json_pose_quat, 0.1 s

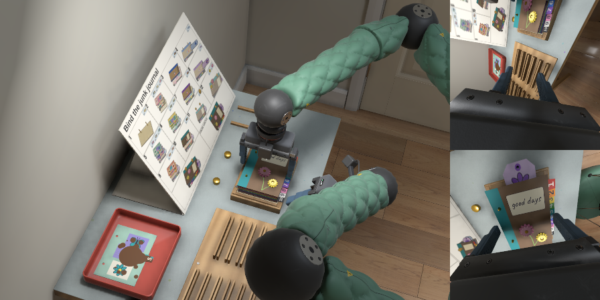R 692 -103 60, 0 0 -100, -99 -17 0, 110. L 550 25 132, 70 12 -71, -70 -12 -71, 50. Base. Camera 276 971 1524, 28 -56 -78, -88 -48 3
{"right": {"position": [0.692, -0.103, 0.060], "rotation": [0.000, 0.764, -0.645, 0.000], "gripper": 0.110}, "left": {"position": [0.550, 0.025, 0.132], "rotation": [0.293, -0.707, 0.596, -0.246], "gripper": 0.050}, "base": [0.000, 0.000, 0.000]}

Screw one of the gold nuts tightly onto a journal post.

{"right": {"position": [0.699, -0.099, 0.078], "gripper": 0.093}}
